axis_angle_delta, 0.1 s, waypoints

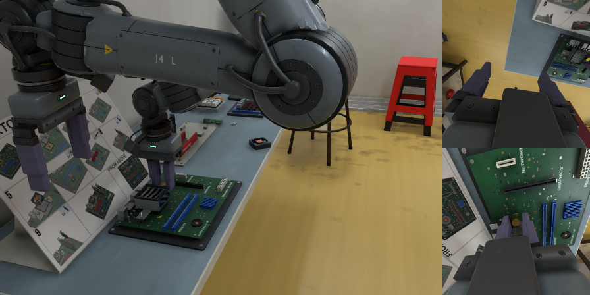R 209 -82 51, 0 0 -100, -100 6 0, 24. L 212 242 265, 0 0 -100, 0 -100 0, 94. Base. Camera -187 721 550, 27 -86 -42, -96 -27 -5

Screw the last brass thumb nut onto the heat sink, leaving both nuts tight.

right position: 0.3 -1.0 3.0; rotation: 0.03 -0.16 0.99 0.7; gripper: 2.2
left position: 0.0 0.0 -0.1
base: 0.0 0.0 0.1
